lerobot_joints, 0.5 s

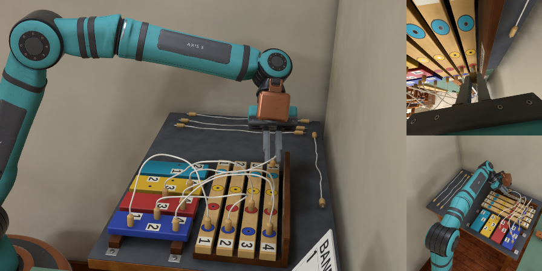R joints 29 21 82 -45 84 103, 675 -520 118, -39 -59 -70, 83 -55 0, 12. Base. Camera 45 -1278 642, 46 78 -43, 86 -51 0
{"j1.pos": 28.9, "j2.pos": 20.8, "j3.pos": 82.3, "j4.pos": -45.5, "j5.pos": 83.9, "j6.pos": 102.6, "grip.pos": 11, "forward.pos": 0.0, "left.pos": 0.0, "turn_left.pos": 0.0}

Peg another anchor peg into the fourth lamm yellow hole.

{"j1.pos": 29.3, "j2.pos": 20.9, "j3.pos": 88.3, "j4.pos": -53.3, "j5.pos": 78.5, "j6.pos": 105.6, "grip.pos": 0, "forward.pos": 0.0, "left.pos": 0.0, "turn_left.pos": 0.0}
